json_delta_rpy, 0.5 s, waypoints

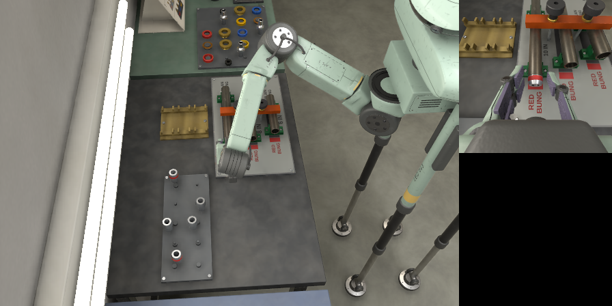R 668 -21 51, -1 -74 -67, -100 0 1, 44. Base. Camera 717 838 1165, -3 -60 -80, -100 6 -1

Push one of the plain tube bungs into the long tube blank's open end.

{"arm": {"position": {"x": 33.4, "y": 68.5, "z": 30.8}, "rotation": {"roll": 1.6, "pitch": 0.4, "yaw": 3.8}}}
